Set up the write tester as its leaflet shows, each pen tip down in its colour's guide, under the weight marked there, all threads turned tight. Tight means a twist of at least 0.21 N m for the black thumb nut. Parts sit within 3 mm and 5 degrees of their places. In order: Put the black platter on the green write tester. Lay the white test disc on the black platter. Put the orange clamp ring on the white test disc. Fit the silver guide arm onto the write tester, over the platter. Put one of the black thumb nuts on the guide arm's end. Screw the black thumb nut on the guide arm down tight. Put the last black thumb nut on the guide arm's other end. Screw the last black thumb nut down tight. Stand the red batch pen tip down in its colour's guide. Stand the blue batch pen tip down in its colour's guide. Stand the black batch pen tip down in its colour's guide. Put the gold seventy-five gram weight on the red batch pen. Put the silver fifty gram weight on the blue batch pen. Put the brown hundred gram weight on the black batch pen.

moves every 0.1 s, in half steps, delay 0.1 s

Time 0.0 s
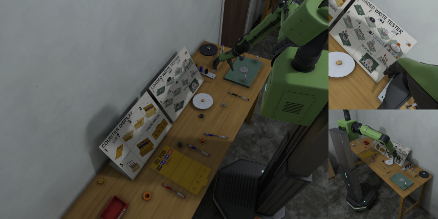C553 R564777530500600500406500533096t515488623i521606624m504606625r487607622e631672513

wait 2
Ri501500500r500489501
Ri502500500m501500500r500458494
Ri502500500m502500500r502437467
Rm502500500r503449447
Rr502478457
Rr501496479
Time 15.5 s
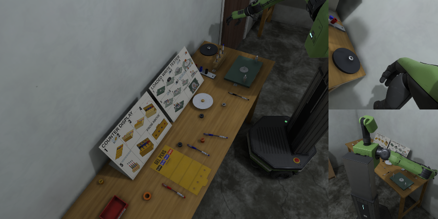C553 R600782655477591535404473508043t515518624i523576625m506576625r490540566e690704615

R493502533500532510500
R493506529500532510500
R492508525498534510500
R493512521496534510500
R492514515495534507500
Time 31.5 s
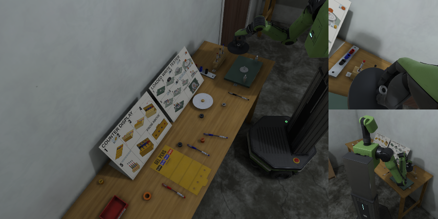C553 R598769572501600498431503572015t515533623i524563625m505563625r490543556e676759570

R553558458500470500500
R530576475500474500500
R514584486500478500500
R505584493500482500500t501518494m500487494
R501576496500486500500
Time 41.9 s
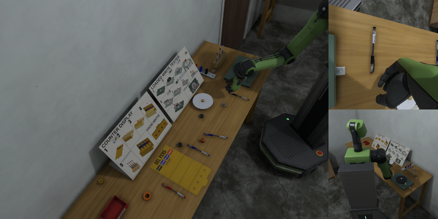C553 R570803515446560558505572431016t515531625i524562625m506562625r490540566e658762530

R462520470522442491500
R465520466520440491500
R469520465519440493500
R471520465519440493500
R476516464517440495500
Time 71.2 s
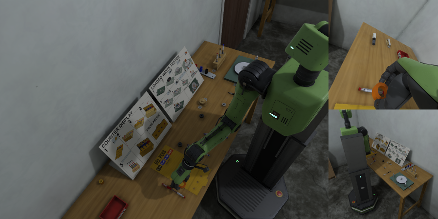C553 R486799353500600500417501444034t515522624i524571625m506572625r490542556e556766418

R500500502 B500500471
Rt502517496r500501500 B500500465
B500500458
B500500451
R500498502 B500500445
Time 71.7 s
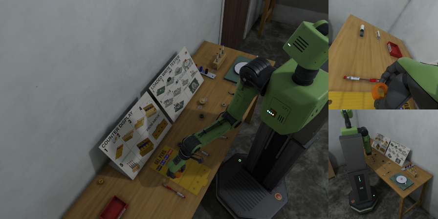C553 R481799369500600500411501454034t516522624i524571625m506571625r490543556e558766424

B500500440
B500500435
R500500500500500500500 B500500430
B500500426
B500500422
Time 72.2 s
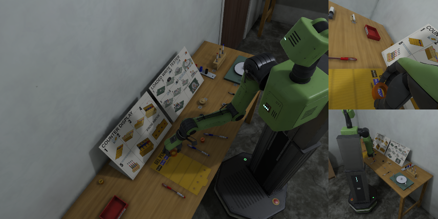C553 R477799400501600500403501476034t516522624i524571625m506571625r490543556e564766436

R500498502 B500500419
B500500416
B500500415
B500500412
B500500412
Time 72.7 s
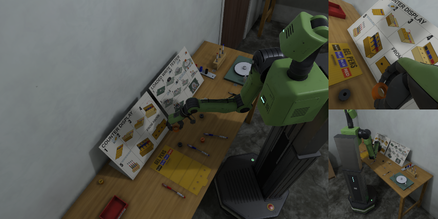C553 R483799440501600500400501506034t516522624i524571625m506571625r490543556e577766448

B500500411
B500500412
B500500413
B500500415
B500500418
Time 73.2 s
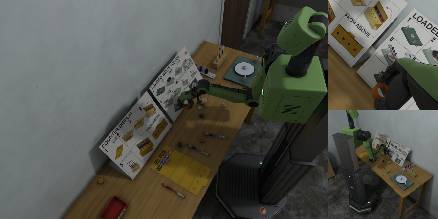C553 R502799479501600500407501537034t516522624i524571625m506571625r490543556e593766457

B500500421
B500500424
B500500428
B500500433
B500500438
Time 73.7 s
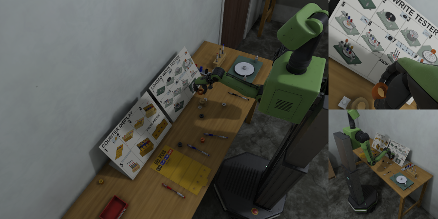C553 R527799506501600500421501561034t516522624i524571625m506571625r490543556e610766460

B500500444
B500500449
R500500498 B500500456
B500500462
R498498500 B500500469
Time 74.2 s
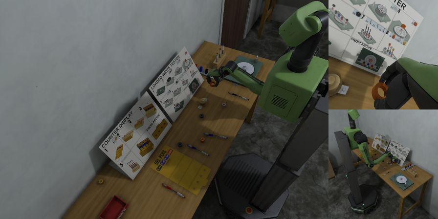C553 R549799520500600500434501575034t516522624i524571625m506571625r490543556e622766459

B500500476
B500500484
R498500500 B500500491
hold
hold
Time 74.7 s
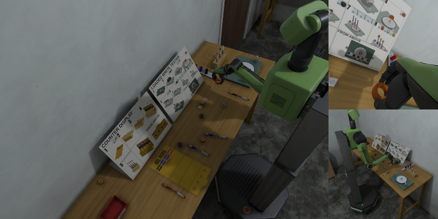C553 R556799524500600500439501579034t516522624i524571625m506571625r490543556e626766458

hold
R515500510500508500500
R533500524500516500500
R552502539500524500500
R565504549500530500500
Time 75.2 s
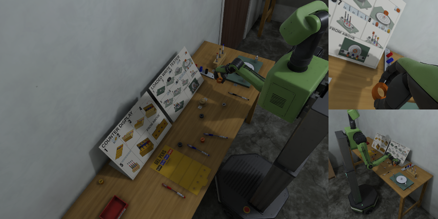C553 R561799527500600499445501583034t516522624i524571625m506571625r490543556e629766460

R572504554500534500500
R576504557500536500500
R576504557500538500500
R574502557500538500500
R572502554500538500500
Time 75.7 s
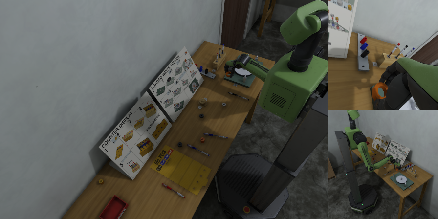C553 R579801541499600499474501596034t516522624i524571625m506571625r490543556e642762470

R571502552500538500500
R567502549500538500500
R565502549500538500500
R561502546500536500500
R558500544500536500500
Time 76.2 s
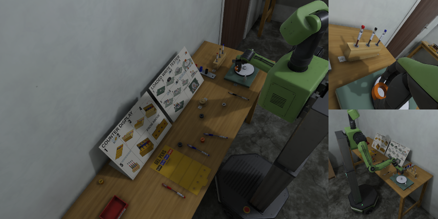C553 R597802554499600499508501600034t516522624i524571625m506571625r490543556e651757479

R552500539500534500500
R545500534500530500500
R534500526500522500500t500517497i499491498
R524498516500516500500
R513496508
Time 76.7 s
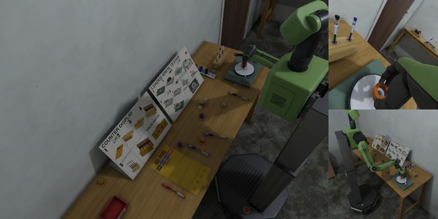C553 R608803562498600500533501594034t515522624i524571625m506571625r490543556e653753485

hold
R500498500500500500500
hold
R500500500
R500504498500498500500
R502508498
R502512498500496500500
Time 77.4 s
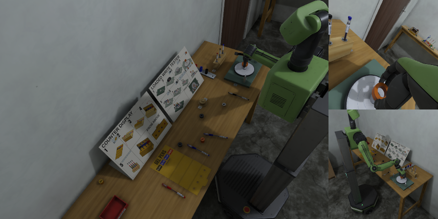C553 R609802563498600500535501594034t515521625i524571625m506571625r490543556e653752485

R500512498500496500500
R500512498500496500500
R500510500500496500500t502518496i499492498
R500510500500496500500
R500510498500496500500
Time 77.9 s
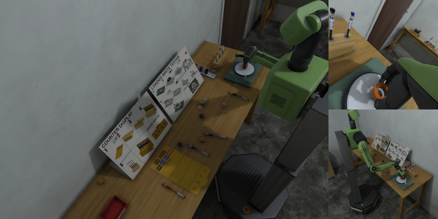C553 R610806563498600500532501595034t515521625i524571625m506571625r490543556e654753484

R500512498500496500500
R500512500500496500500
R498512500500494500500
R498510500
R500512498500496500500
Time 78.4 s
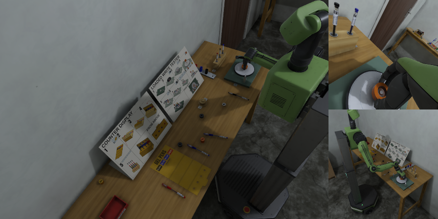C553 R610809563498600500528501596034t515521625i524571625m506571625r490543556e653753484

R500510500500496500500
R500508498500496500500
hold
hold
R500502500
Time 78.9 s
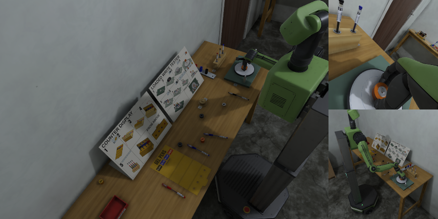C553 R610811563499600500525501597034t515521625i524571625m506571625r490543556e654754483

Rt502517496m499492498
Rt501508498i499496499m500496499
Rt500499500i500501500m501500500
Rt500498500i500502500m501502500
R500502500t500498500i500503500m500503500
Rt500497500i500504500m500504500
Rt500491500i500508500m500510500r500499503
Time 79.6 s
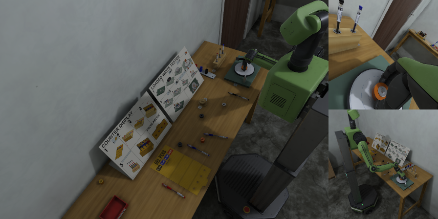C553 R610811563499600500525501597039t515519625i524573625m507573625r490543556e653754483

Rt500488499i500509500m500513500r500498506
Rt500489499m500513500r500497507
Rt500496499i500505500m499510500r500498506
Rt500501500r500499504
R500492500500504500500t500503501i500501500m500504501r500500503
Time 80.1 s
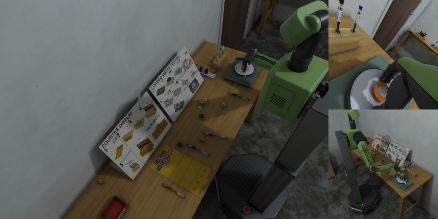C553 R610811562499600500525501597062t515507624i524583625m506587624r490540563e653754483

R500476500500510500500m500501501
R498458500500516500500m500496500
R498448500500518500500m500494500
R492446497500518500500m500495500
R481446491498514502500
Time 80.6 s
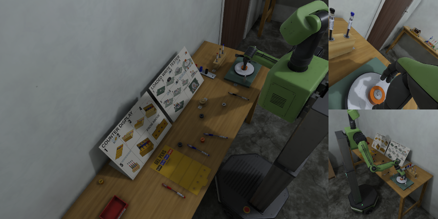C553 R610804562498600500535501594060t515510625i524584625m506586625r490540566e654753485

R459450477495504503500
R437454463493490505500
R420456457493480505500
R414458456493476507500
R409458463494476509500
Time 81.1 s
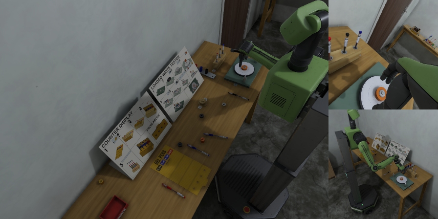C553 R597791556495600496533505594059t515510625i524584625m506584625r490540566e647754486

R405458476494476509500
R401458496494478509500
R402460516495480507500
R405464535495484507500
R409466550495488507500
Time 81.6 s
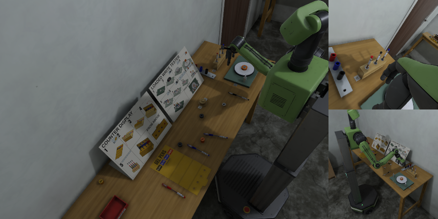C553 R573780552489599489513512598059t515510625i524584625m506584625r490540566e628756487

R413468559495492507500
R417470561497492508500
R422472558497492508500
R426472555497492506500
R435474548499494506500
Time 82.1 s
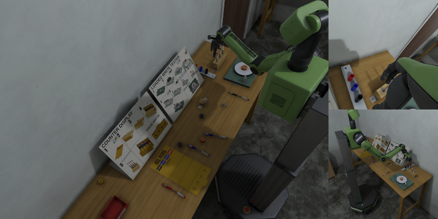C553 R551772567485597484503517598059t515510625i524584625m506584625r490540566e605744498

R447480542499494506500
R463486530499496504500
R474490520
R486494512500498502500
hold
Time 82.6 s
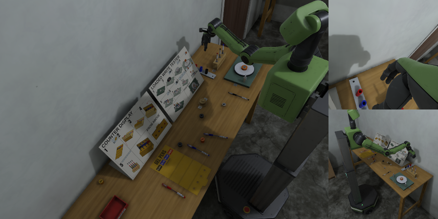C553 R538767576482597481498519598059t515510625i524584625m506584625r490540566e593730505

hold
hold
R500500498
B500500501
B500500504
